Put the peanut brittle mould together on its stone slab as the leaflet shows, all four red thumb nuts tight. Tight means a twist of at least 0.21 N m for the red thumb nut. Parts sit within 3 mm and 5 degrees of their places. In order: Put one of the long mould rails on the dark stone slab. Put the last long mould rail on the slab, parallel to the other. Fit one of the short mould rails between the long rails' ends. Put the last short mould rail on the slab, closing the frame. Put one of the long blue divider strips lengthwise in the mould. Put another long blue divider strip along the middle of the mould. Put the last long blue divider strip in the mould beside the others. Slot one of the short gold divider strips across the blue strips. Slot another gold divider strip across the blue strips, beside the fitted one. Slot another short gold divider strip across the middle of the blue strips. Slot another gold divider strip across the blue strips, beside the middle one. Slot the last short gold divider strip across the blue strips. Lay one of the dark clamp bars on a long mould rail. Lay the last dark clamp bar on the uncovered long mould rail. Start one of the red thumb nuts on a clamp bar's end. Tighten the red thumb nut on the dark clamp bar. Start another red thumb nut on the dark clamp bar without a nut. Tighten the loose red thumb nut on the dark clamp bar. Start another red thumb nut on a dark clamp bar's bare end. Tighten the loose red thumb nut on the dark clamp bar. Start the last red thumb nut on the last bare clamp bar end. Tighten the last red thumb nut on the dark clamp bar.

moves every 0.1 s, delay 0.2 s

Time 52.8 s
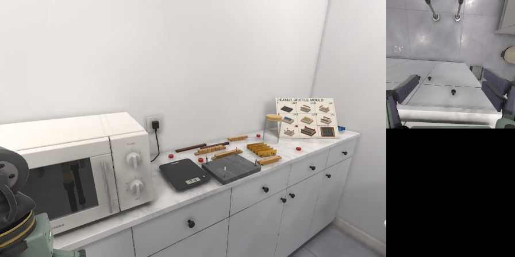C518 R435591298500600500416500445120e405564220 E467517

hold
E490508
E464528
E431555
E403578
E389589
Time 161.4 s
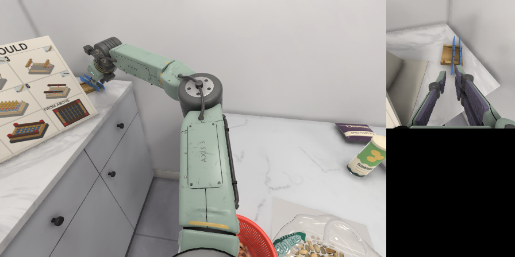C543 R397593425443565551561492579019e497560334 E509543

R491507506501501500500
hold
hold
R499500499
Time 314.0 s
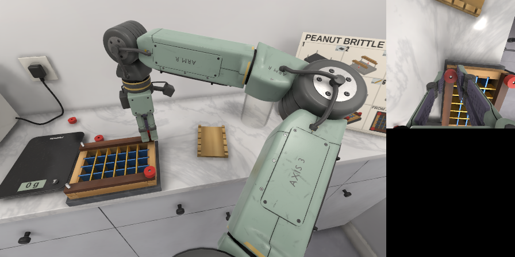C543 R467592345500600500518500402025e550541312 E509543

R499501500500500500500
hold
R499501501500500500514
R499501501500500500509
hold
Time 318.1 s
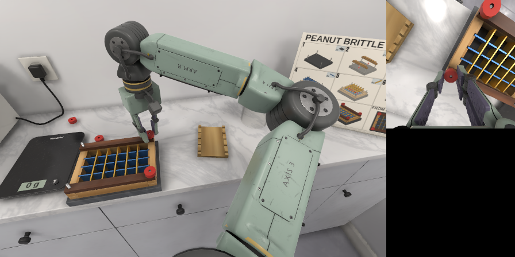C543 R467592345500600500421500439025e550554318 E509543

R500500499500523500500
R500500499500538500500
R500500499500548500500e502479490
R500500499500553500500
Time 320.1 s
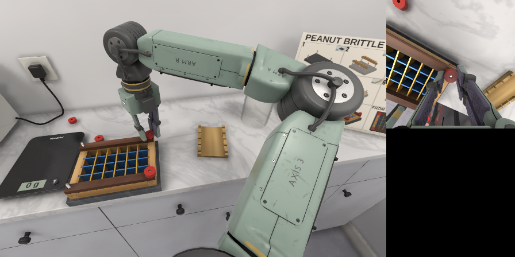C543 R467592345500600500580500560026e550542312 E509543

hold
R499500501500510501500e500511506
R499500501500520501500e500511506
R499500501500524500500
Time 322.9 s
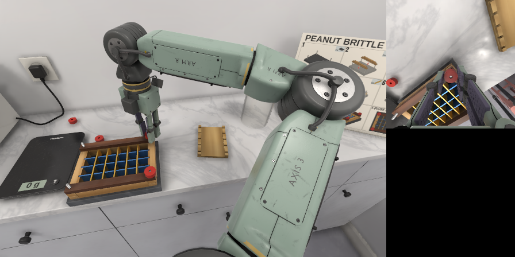C543 R467592345500600500584500446026e550543313 E509543

hold
R499500500500500501514
R499500500500500501513
hold
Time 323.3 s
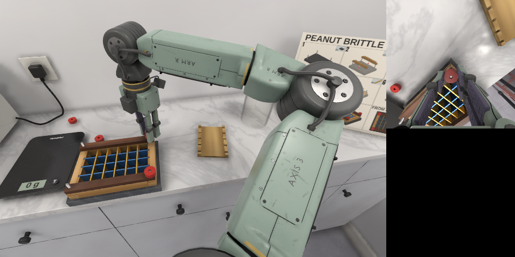C543 R467592345500600500582499443026e550543313 E509543

hold
hold
hold
hold
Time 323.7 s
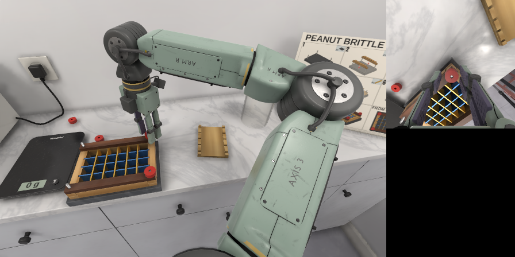C543 R467592345500600500582500443039e550543313 E509543

hold
R501493500
R499487500
R491483502500495500500
R482482504500487500500
R476488506500473500500
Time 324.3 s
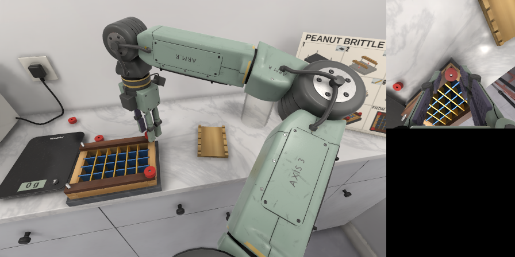C543 R466588345500600500582500443039e548541313 E509543

R473496506501459500500e475514522
R474501506501452500500
R476501505500451500500
R477500504500450500500
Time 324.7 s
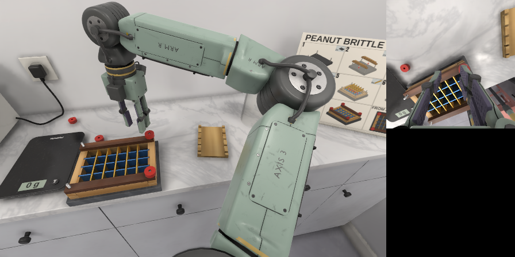C543 R456584347500600500599500487039e538546321 E509543

R476500505500449500500
R477501505501450500500e478499507
R477501505501449500500e479499506
R477499505500449501500e477505508
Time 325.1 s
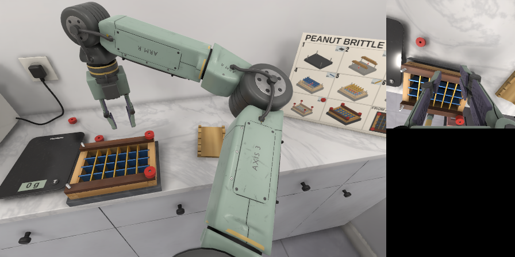C543 R446585350500600499582500557039e528549327 E509543

R476500505500450501500e478499505
R476502505500449500500e478498504
R477502505501449500500
R477506505500449501500e479508506
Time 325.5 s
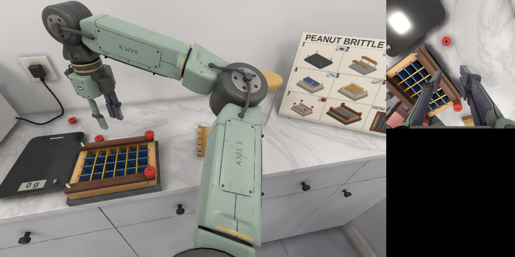C543 R436584352500600500521500598039e518549329 E509543

R478510505500451501500e481501503
R477518505501456500500e482504503
R478526504501466500500
R484530503500480500500
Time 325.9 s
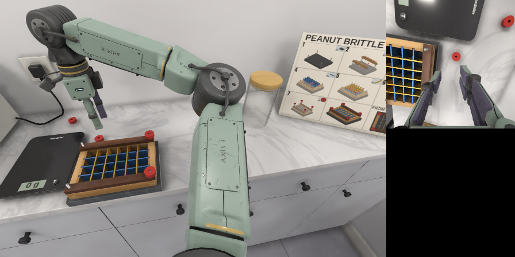C543 R426588354500600500451500587039e509551331 E509543

R493524502
R498514500
hold
hold
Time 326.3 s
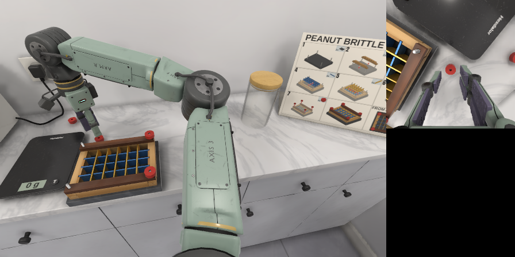C543 R420599355501600500431501572039e506557333 E509543

hold
R501508501
R501516501
R501519501500499500500
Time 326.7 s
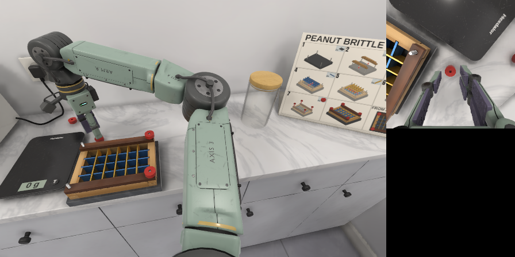C543 R420599355500600500431500572039e506557333 E509543

R500516500
R500509499
hold
R500500500
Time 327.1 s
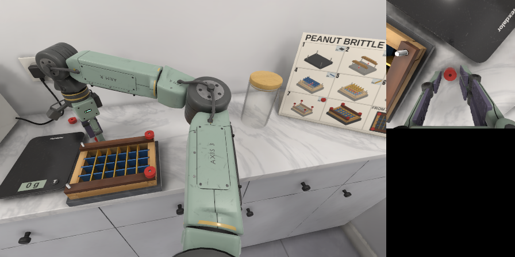C543 R421607355500600500430500572039e507561334 E509543

R500500500500500500461
hold
hold
hold
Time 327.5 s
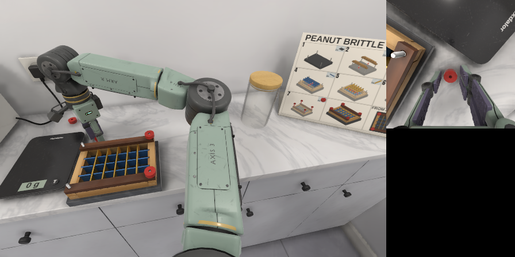C543 R421607355500600500430500572034e507561334 E509543

hold
hold
hold
hold
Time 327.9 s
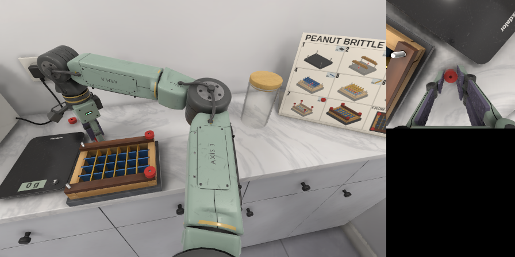C543 R421607355500600500430500572026e507561334 E509543

R500490500
R500479499500499500500
R500466497500494501500
R499460494500485500500
R500465494500470500500
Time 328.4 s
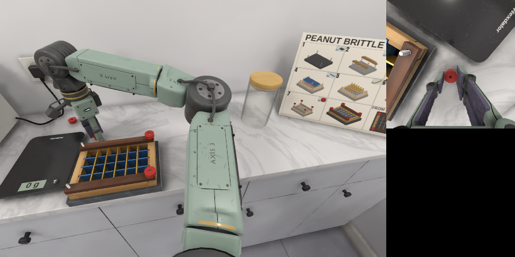C543 R421601355500600500429500571026e507557333 E509543

R500477493500457500500e498486496
R500484492500450500500e500488496
R501486490500449500500
R500489487500449500500
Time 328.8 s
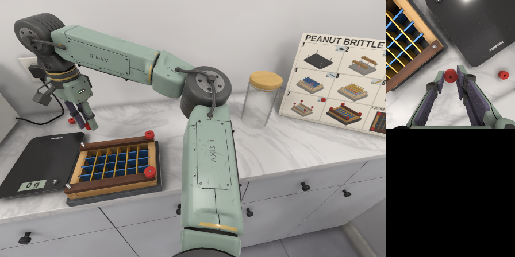C543 R421588352499600500404499529026e506551331 E509543

R500493485500449500500e502494498
R500497483500450499500e503493497
R501498483500450500500e502501500
R500500482500452500500
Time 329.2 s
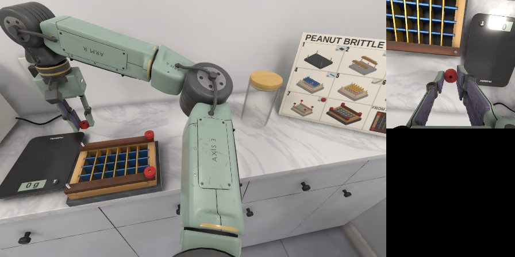C543 R421584346500600500411500455026e506549331 E509543

R500501482500456500500
R500506483500470500500
R500511488499486500500e503502501
R500509494e503497499
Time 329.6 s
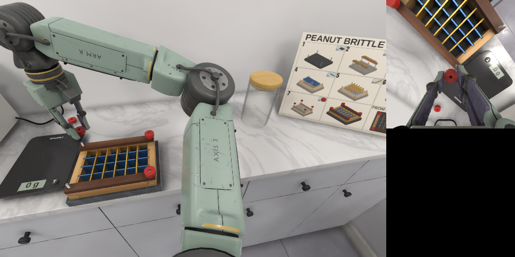C543 R421584339499600500457500410026e506553332 E509543

hold
R500500500500500500500
hold
hold
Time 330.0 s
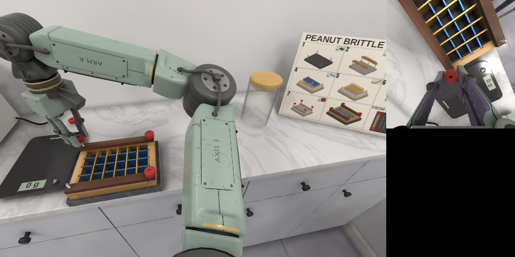C543 R421587336500600499463499407026e507552332 E509543

R500503500
R500506500
R500508501
R500508501
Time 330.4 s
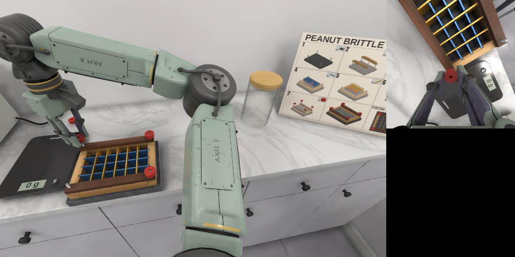C543 R421588336500600500464500407026e507553332 E509543

R500507500
R500506500
hold
R500501500501503500500
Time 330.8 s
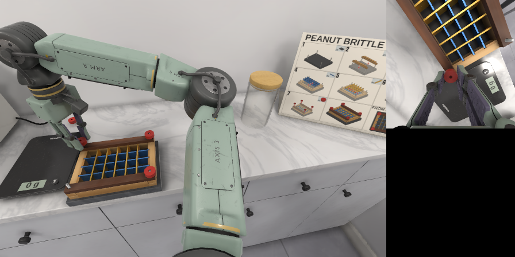C543 R421591336500600499463499407026e508554332 E509543

R500501500501516500500
R500501500500531500500
R500501500500544500500
R500501500500552499500
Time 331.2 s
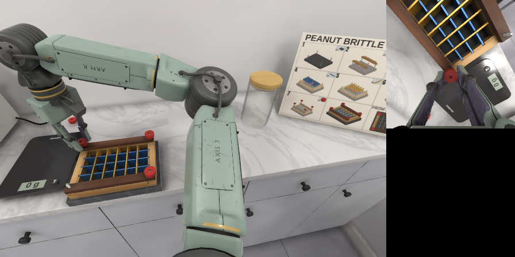C543 R421591336500600500444500417025e508553332 E509543

R500501500500555500500
R500501500500555500500
R500501500500555500500
R500501500500556500500e502491496
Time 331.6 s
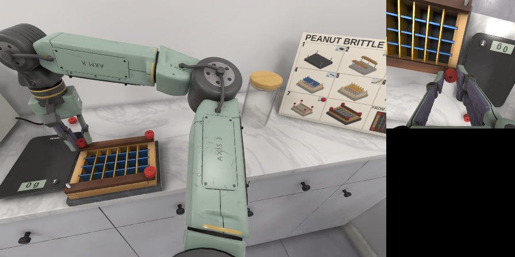C543 R421591336500600500402500482025e510546329 E509543

R500501500500556500500e501495498
R500501500500556500500e500497499
R500501500500556500500e500501501
R500501500500555500500e500501500
